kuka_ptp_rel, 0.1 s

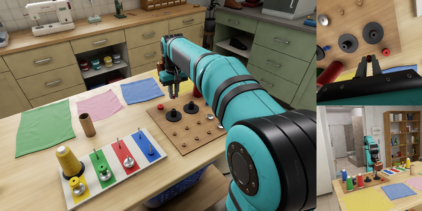R joints 33 -4 104 0 80 -9, 528 -306 80, 0 0 -100, 41 91 0, 15. Camera 68 211 579, 58 -53 -63, -71 -71 -6

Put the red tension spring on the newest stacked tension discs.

PTP_REL {A1 -2.30, A2 -2.06, A3 1.30, A4 -0.09, A5 0.60, A6 -0.10}
GRIP(8.6)
